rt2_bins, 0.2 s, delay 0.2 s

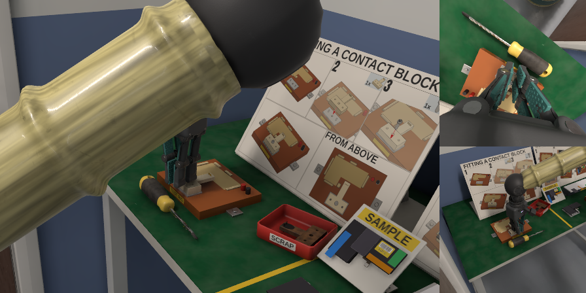R 715 -140 56, 0 0 -100, 5 100 0, 10. Base. Camera 48 -749 529, 72 56 -42, 63 -78 4

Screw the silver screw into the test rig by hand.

0 131 131 128 129 129 43 255 128 128 128
